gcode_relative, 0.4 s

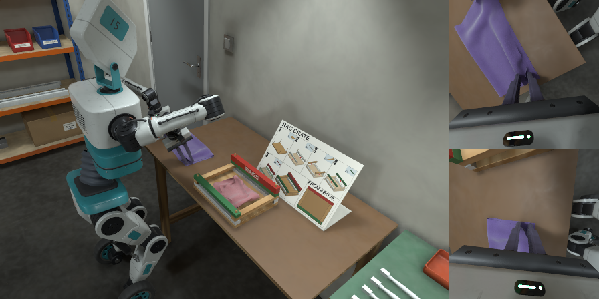R 362 -108 25, 36 -7 -93, -91 18 -37, 20. L 384 134 26, 27 -22 -94, -83 43 -35, 20. Base. Camera -269 -1211 941, 51 66 -56, 81 -59 4

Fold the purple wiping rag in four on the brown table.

T1 G91 G1 X-9.8 Y-0.2 Z6.0
T2 G91 G1 X-10.3 Y5.3 Z3.9
